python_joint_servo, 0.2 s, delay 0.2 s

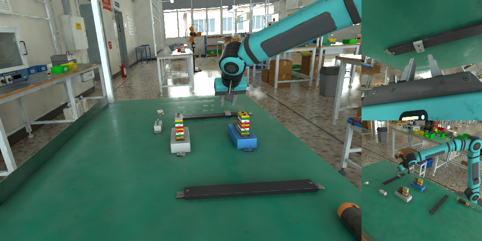R joints 33 17 96 -37 48 69, 706 -530 57, 9 -58 -81, 99 15 0, 32. Base. Camera 714 396 314, 18 -93 -33, -98 -17 -6
arm.servo_j([0.569, 0.289, 1.671, -0.640, 0.834, 1.208])
arm.gripper.move(0.032)
base.move(0.000, 0.000, 0.000)

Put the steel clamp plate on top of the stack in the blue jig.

arm.servo_j([0.569, 0.295, 1.687, -0.652, 0.816, 1.225])
